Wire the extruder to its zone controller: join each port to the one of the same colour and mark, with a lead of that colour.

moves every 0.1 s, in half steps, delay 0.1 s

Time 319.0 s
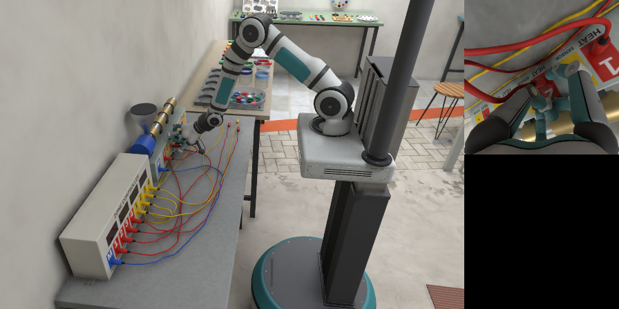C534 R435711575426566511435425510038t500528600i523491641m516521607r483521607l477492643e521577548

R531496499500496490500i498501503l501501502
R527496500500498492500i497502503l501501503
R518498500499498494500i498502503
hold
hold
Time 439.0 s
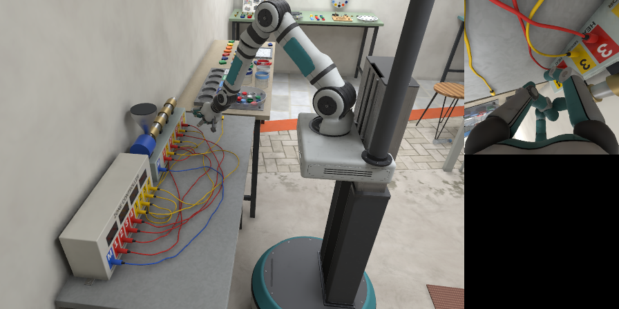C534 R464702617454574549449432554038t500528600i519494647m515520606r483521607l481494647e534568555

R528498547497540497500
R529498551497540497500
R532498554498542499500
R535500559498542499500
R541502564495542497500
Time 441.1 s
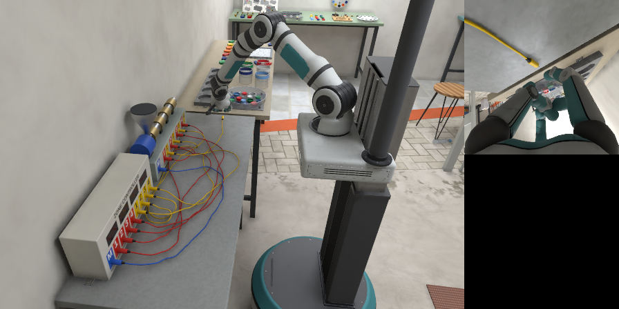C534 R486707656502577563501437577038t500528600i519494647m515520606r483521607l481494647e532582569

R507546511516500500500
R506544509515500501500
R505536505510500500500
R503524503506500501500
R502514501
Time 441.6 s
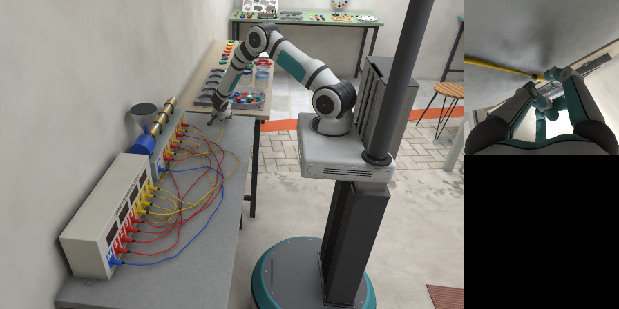C534 R487718659502570571502429570038t500528600i519494647m515520606r483521607l481494647e528591572

R502506500
Ri502498501l499498501
Ri502496501l498496501
Ri503493501l497494501
R504502499500500500500i504491502l497492502
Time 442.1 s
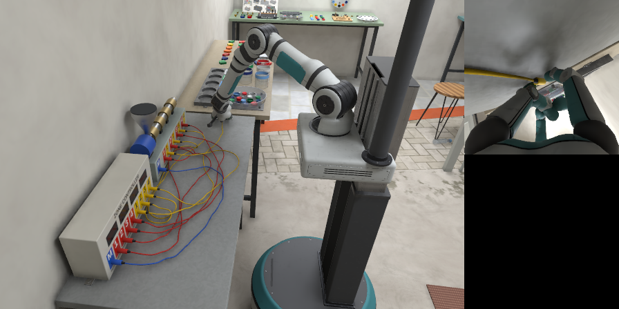C534 R487718659502570572502428570038t500528600i518495646m515520606r483521607l481495646e528592572

Ri505490502l496491502
R503504497i505490503l496490503
Ri490503500l510503500
Ri486505496l514505495
Ri487505495
Ri496500498l505500498
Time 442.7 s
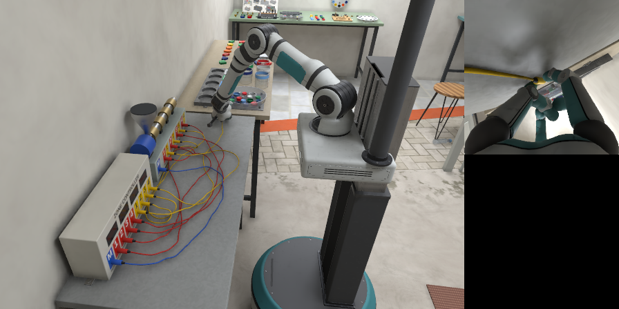C534 R487719659502569572502428569038t500528600i512497646m515520606r483521607l488497645e528592572

Ri497496499l504497499
hold
Ri497497500
hold
hold
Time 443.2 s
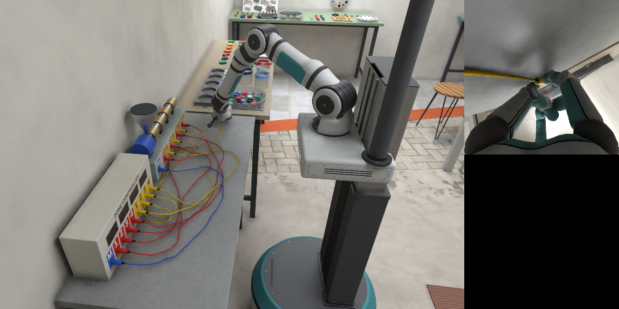C534 R487719659502569572502428569038t500528600i513497646m515520606r483521607l488497645e528592572

hold
Ri481505487l519506486
Ri480505487
Rl519505487
Ri482502488l517501489
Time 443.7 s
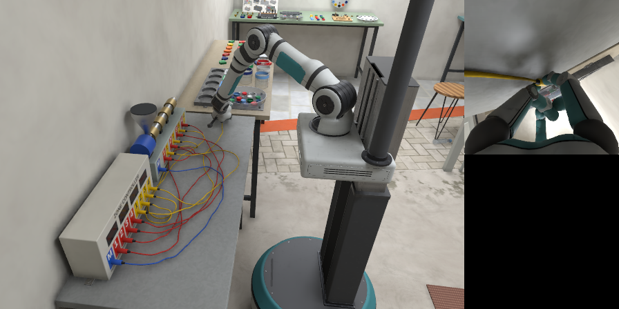C534 R487719659502570572502428570038t500528600i511500645m515520606r483521607l489501644e528592572

Ri482501489l517499490
hold
hold
hold
hold
R500484498500498500500
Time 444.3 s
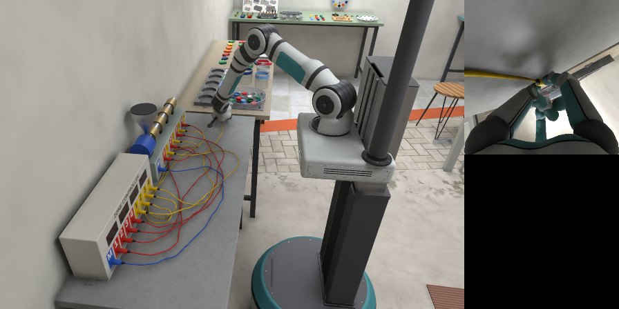C534 R487719659502570572502428570038t500528600i512499645m515520606r483521607l489500644e528592572

R499468496502494500500
R493454487504484501500
R485450479506472501500
R480458476506462501500
R477470475506458501500
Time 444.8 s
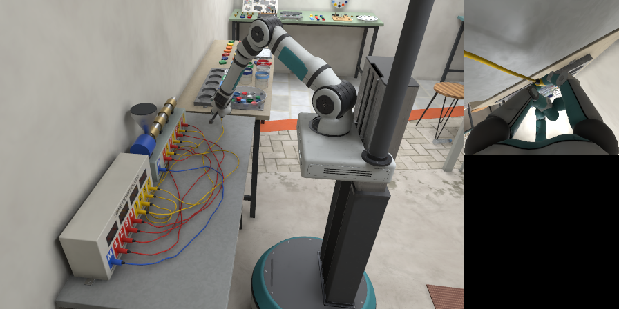C534 R483709655487567573488425566038t500528600i512499645m515520606r483521607l489500644e532582569

R477482475507458502500
R477488475505458503500
R477490475505456503500
R477490473503454503500
R475492473500454502500
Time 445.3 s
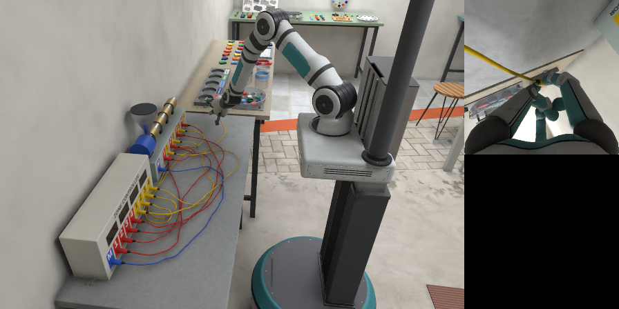C534 R475705648457563565465422552038t500528600i512499645m515520606r483521607l489500644e537577570

R475494475500454500500
R475498475498456499500
R476498477497458497500
R476498477497460495500
R478500477497460495500
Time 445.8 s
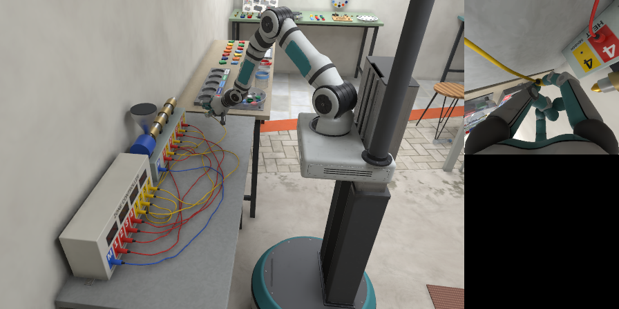C534 R468705641437565542445424536038t500528600i512499645m515520606r483521607l489500644e541577573

R478504477496460493500
R476506477496460493500
R474510480496462493500
R473516482496466493500
R471520484498470492500
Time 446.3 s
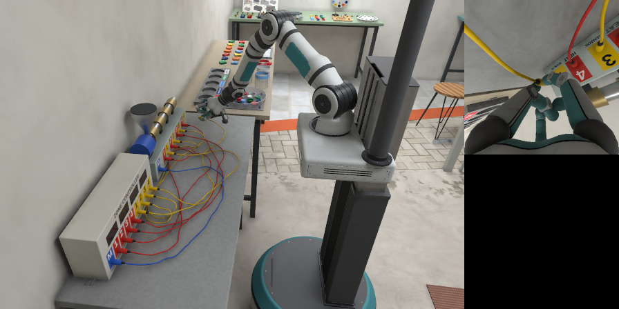C534 R460708635431571516431430516038t500528600i512499645m515520606r483521607l489500644e540582576

R474524488499478494500
R477524491499486496500
R484518496500492498500
R491512498
hold
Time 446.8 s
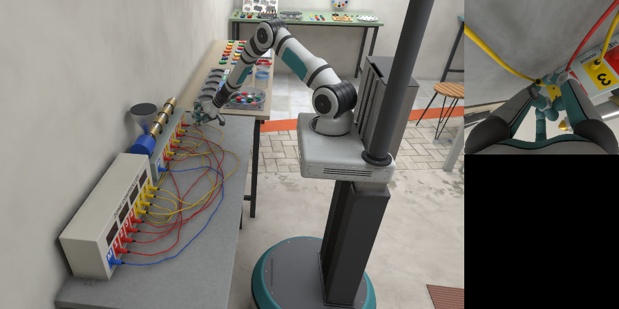C534 R455714633433574507427432508038t500528600i512499645m515520606r483521607l489500644e537589578

R500498498
hold
hold
R501498498
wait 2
R498494499
R492488500500498500500
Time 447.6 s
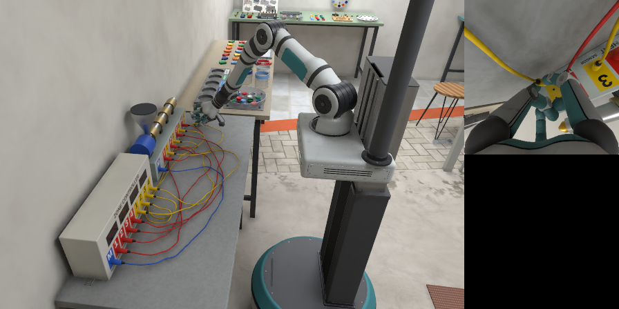C534 R454714633433574507427432508038t500528600i512499645m515520606r483521607l489500644e537589578

R484484500
R478482501502496500500
R476484502
R478490501
R482496500
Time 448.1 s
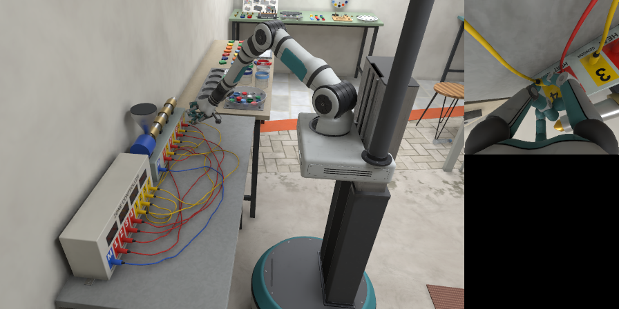C534 R449711634433574506426433506038t500528600i512499645m515520606r483521607l489500644e535589577

R486496501
R490496500
R494496499
R494498499
R494498499
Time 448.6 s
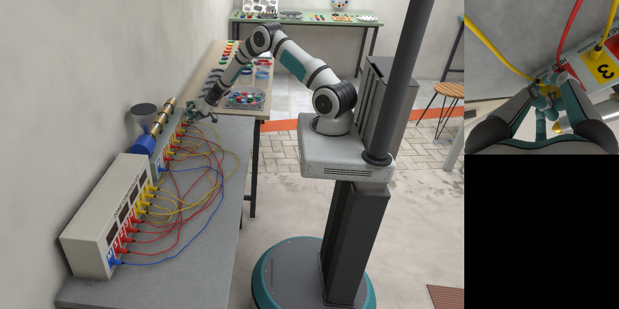C534 R446711635433574506426433506038t500528600i512498645m515520606r483521607l490498644e534591577

hold
R495498497
hold
hold
hold
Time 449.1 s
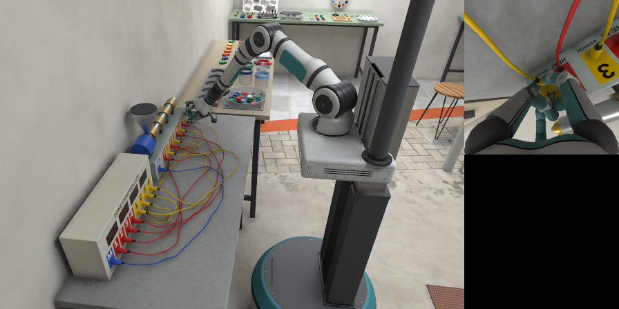C534 R445711635433574506426433506038t500528600i512498645m515520606r483521607l490498644e533592577

hold
R498496499
R494496499
R490496500
R488496501
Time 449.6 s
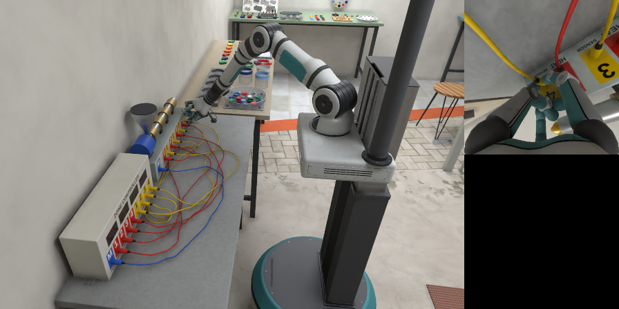C534 R444711635433574506426433506038t500528600i512497645m515520606r483521607l490497644e533592577

R487496499
R487496499
hold
hold
Ri498500497l500500497
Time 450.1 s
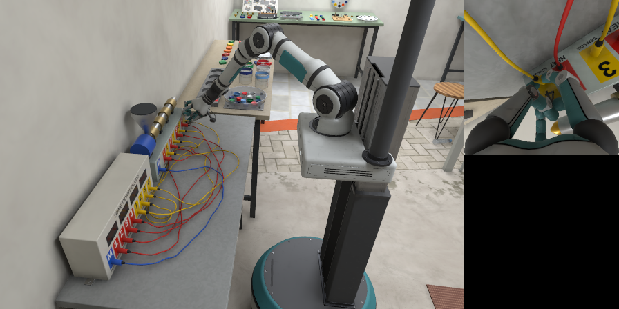C534 R443710635433574506426433506037t500528600i512495646m515520606r483520607l490494644e533592577

Ri510497500l490497500
hold
Ri510497499l490498499
Ri510498499l490497499
Ri512498500l494498499
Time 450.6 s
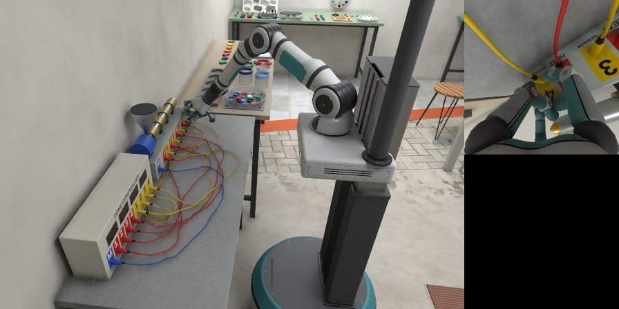C534 R442710635432573506427432506036t500528600i517493643m515520606r484518605l481492643e533592577

Ri516497504l497499500
Ri517497507
Ri511500506
Ri505502504r499502502
Ri500505503
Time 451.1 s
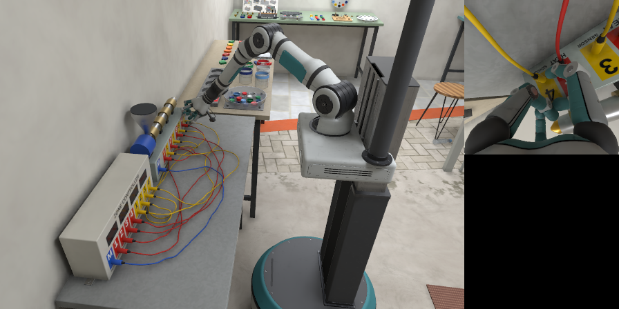C534 R443710636432573506427432506036t500528600i524490645m515520606r484519606l476490642e533592577

Ri496506502
Ri494507501
R499504496500502502500i494508500
R509504494500504502500i497504498
R523504492500504502500i501497498
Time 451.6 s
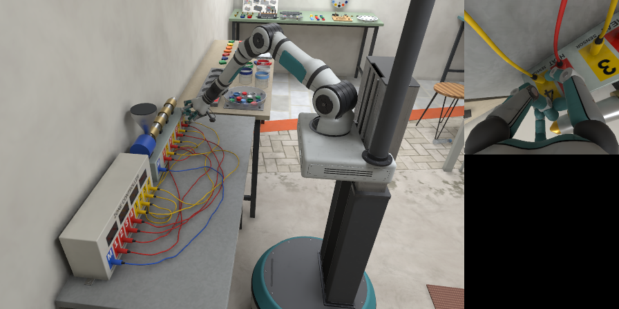C534 R443710635432573506427432506037t500528600i518498647m515520606r483520606l476490642e533592577

R531502492501504504500i507490499
R529500493501504506500l501500501
R519498495501504504500i504497501l502502503
Ri501501501
R503500497i499502502l502502503
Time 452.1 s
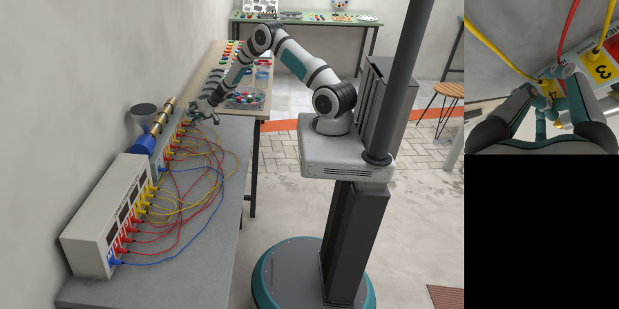C534 R449711634430571509430429509038t500528600i522491645m515520606r483521607l477491644e535589577

hold
Rl501501501
Ri491504500l510504500
Ri490504500
Ri490504500l510504500
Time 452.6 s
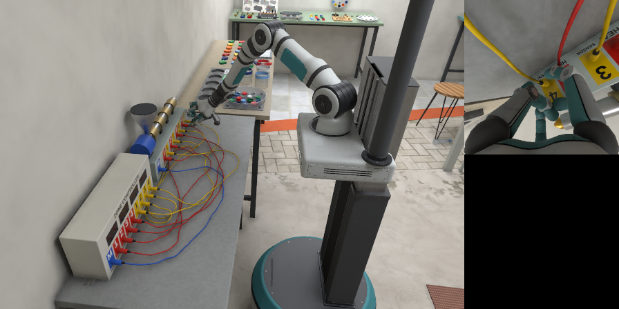C534 R449711634430571509430429509038t500528600i518494647m515520606r483521607l482494647e535589577

Ri488504497l512504497
hold
Ri493502497l508503497
Ri488503494l512504494
Ri484504490l517505491
Ri480505487l518505489
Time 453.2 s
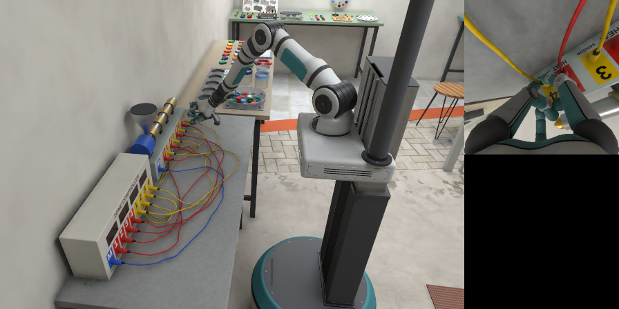C534 R449711634430571509430429509038t500528600i510498647m515520606r483521607l491498647e535589577

Ri479504486l520505486
Ri479502486l521504486
Ri479501486l521503486
hold
R498496499
R494494499
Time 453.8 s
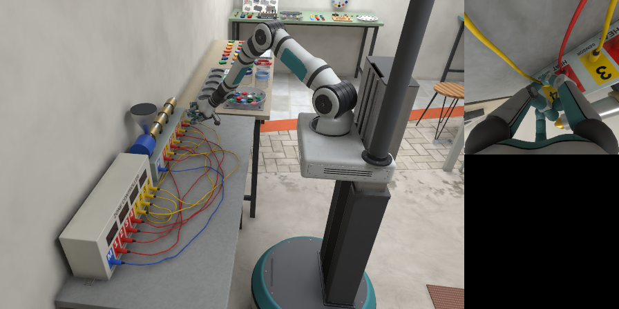C534 R449711634430571509430429509038t500528600i509499647m515520606r483521607l492498647e535589577

R490494500
R484494502
R478494503
R474492502
R471492501i490509493l506509494
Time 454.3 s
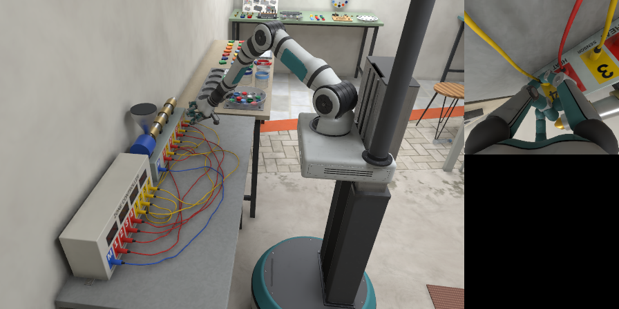C534 R448711634430571509429430509038t500528600i510493647m515520606r483521607l492493647e535590577

R469494501i488513492l508515491
R469496501l511520489
Rl515520486
Rl513520489
Rl512519490
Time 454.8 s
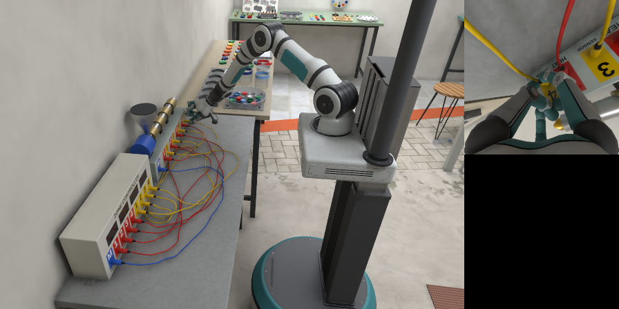C534 R446711634431572509429430510038t500528600i510493647m515520606r483521607l492495646e534591577

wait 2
R480496501
R487496499
R497496497
R503496497
R505494497i489507493l509499496
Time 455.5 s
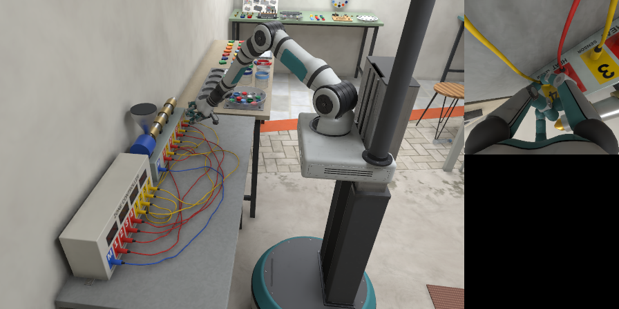C534 R448711634431572509429430509038t500528600i509499646m515520606r483521607l491501646e534590577

R505492497i489507493l514495495
R503492497i489507492l518491492
Ri489508492l522491489
Ri489507492l524493485
Ri489507492l523496485
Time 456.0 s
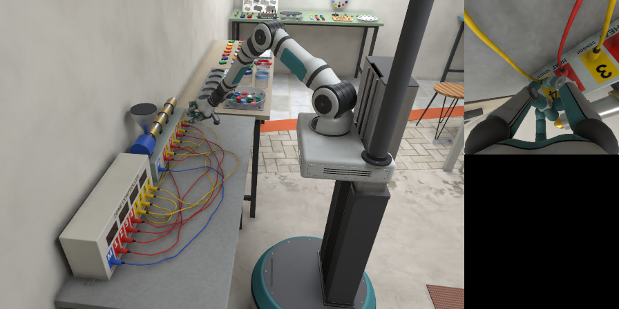C534 R448711634430571509430429509038t500528600i510504646m515520606r483521607l493495647e535589577

Ri504499499l496498499
Ri509496501l489499501
Ri509494501l489501501
Ri509494500l489501500
Ri506494500l491499500
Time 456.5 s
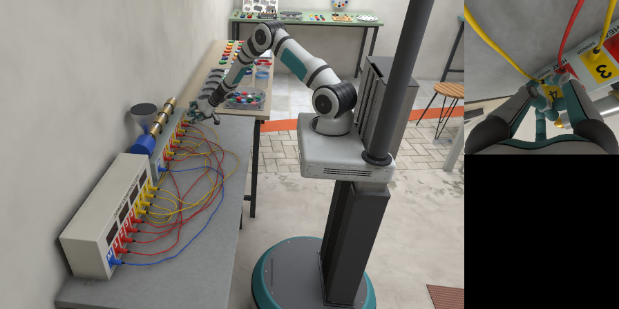C534 R449711634430571509430429509038t500528600i516502646m515520606r483521607l487493646e535589577

Ri502495500l495499500
Ri500496501l498500501
hold
hold
Ri499499500
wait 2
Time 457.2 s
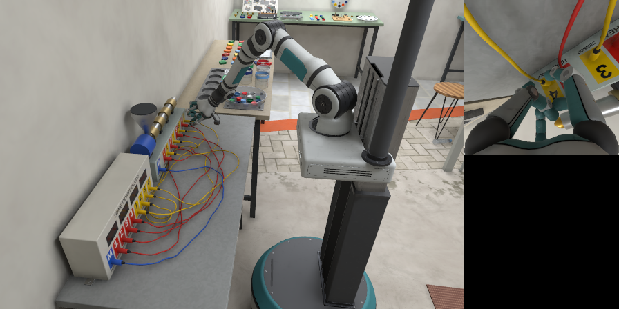C534 R449711634430571509430429509038t500528600i520494646m515520606r483521607l480494647e535589577

R514488497
R528474495
R550454492
R567436490
R579424487
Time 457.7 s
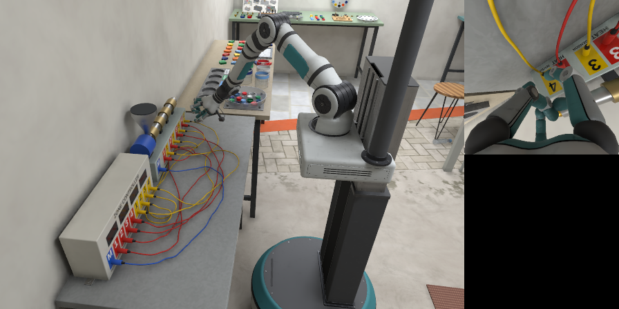C534 R459702633430571509430429509038t500528600i519494646m515520606r483521607l480494647e542579575

R585418487
R587416487
R583418486
R575426488
R566436490
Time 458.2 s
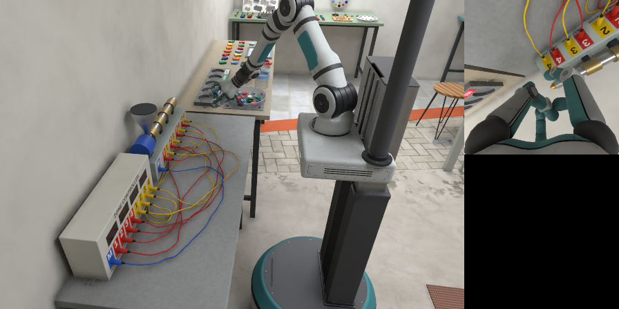C534 R481680630430571509430429509038t500528600i519494646m515520606r483521607l480494647e558559565

R552450493
R540460494
R528472495
R517484496
R507492496
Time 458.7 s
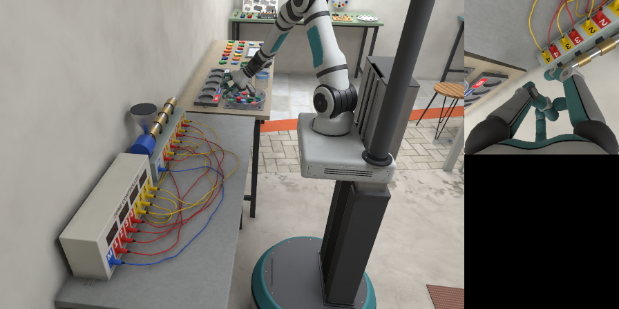C534 R491671629430571509430429509038t500528600i519494646m515520606r483521607l480494647e565553560

hold
hold
hold
Rt500497506i503499502m500501504r499501504l497499501
Rt500479529i519494506m505507522r495508522l481494505
Rt500436550i543486506m520527539r481527538l457486506
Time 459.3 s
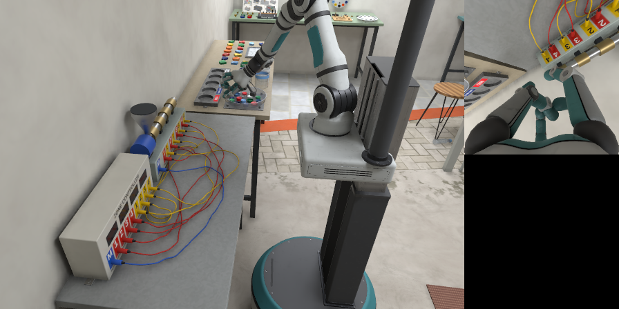C534 R491671628430571509430429509037t500527604i521493647m515521608r483521609l479493647e565553559

Rt500404542i557481500m530542536r471541535l443482500
Rt500411519i550484495m532545519r470544518l451484495
Rt500437497r480529503
Ri513496495m510514498r490514498
hold
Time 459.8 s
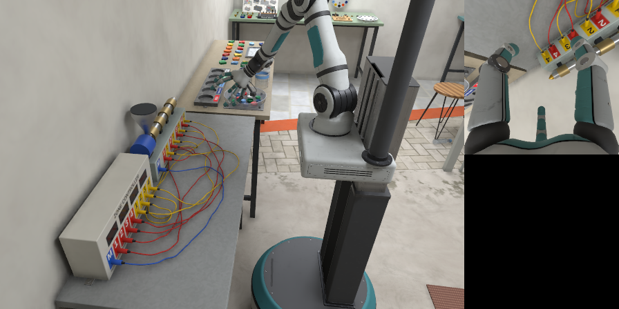C534 R491671628430571509430429509155t500417649i583473648m551570648r449570647l417473648e565553559

hold
Rr500501500
hold
hold
hold
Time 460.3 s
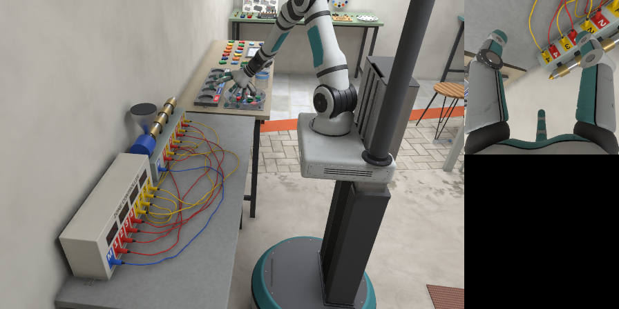C534 R491671629430571509430429509158t500410646i585473646m552572647r447573647l415472647e565553559

hold
hold
hold
hold
hold
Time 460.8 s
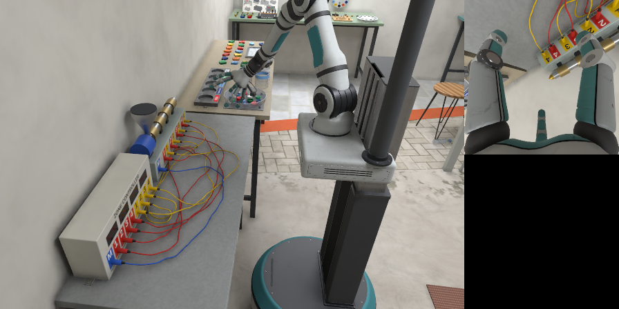C534 R491671629430571509430429509158t500410646i585472646m552572647r447573647l415472647e565553559

done
